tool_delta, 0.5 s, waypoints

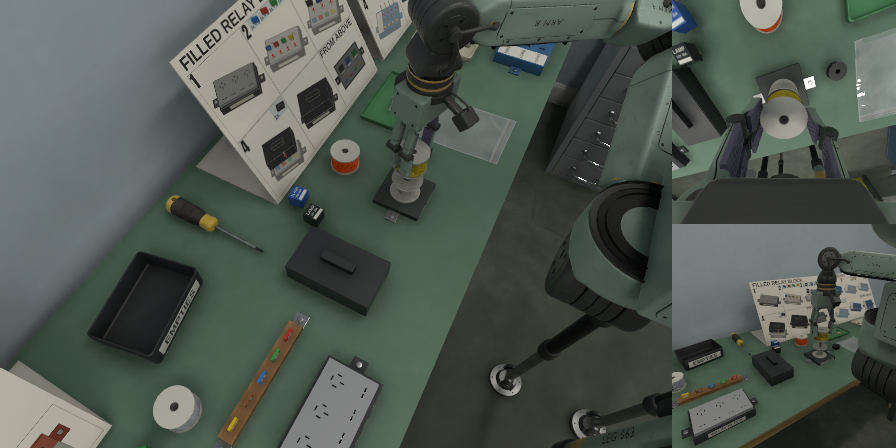R 124 571 494, 0 100 0, 74 0 68, 53. Base. Camera 694, -1 85 53, 100 1 0

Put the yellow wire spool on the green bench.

R465561458500500502491
